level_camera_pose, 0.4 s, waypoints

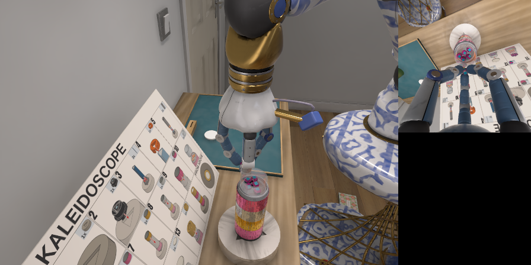R 62 315 325, 0 100 0, -89 0 -46, 8, tips 0 -11 146, 11 7 146, -10 6 146. Base. Camera 1364, -3 61 79, 100 5 0
R515579331500600500411500454008t500500500i500500500m500500500 B500500500

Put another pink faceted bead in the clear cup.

R522581327499600500411500454000t500508496i489494494m510494494
